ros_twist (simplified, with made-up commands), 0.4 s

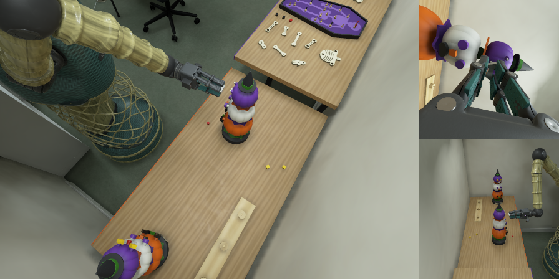R 762 -169 297, 95 -32 -1, 2 1 100, 15. Base. Camera 810 -649 947, -7 38 -92, 99 15 -1

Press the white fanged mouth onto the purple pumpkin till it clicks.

twist: {linear: {x: 0.052, y: -0.010, z: 0.004}, angular: {x: 0.02, y: -0.03, z: -0.01}}
gripper: {position: 0.008}
cmd_vel: {linear: {x: 0.000, y: 0.000}, angular: {z: 0.000}}
